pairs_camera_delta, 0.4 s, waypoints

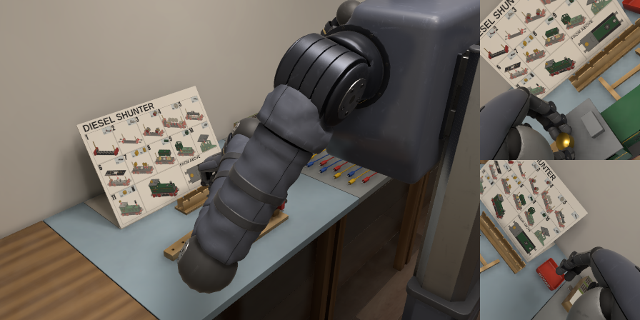R 182 -214 1318, 0 88 48, -93 -18 32, 78, tips 15 0 124, 24 93 126, 7 93 126, -10 40 66, -21 39 59. L -41 79 1125, 0 88 48, 69 35 -63, 15, tips 15 -32 124, 24 -61 126, 6 -62 125, -10 -40 63, -21 -39 57. Base. Camera 774, 0 -88 -48

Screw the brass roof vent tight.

R: position x=+0 y=+0 z=+0 grip=+1 thumb thumb_x=+0 thumb_y=-1 thumb_z=+0 index index_x=+0 index_y=+0 index_z=+0 middle middle_x=+0 middle_y=+0 middle_z=+0 ring ring_x=+0 ring_y=+0 ring_z=-1 little little_x=+0 little_y=+0 little_z=+0 | L: position x=-4 y=-2 z=-1 rotation rx=+1.0 ry=+33.3 rz=+18.6 grip=-14 thumb thumb_x=+0 thumb_y=-10 thumb_z=-3 index index_x=-1 index_y=+7 index_z=-3 middle middle_x=+0 middle_y=+5 middle_z=-2 ring ring_x=+0 ring_y=+0 ring_z=-5 little little_x=+0 little_y=+0 little_z=-4 | base forward=+0 left=+0 turn_left=+0.0
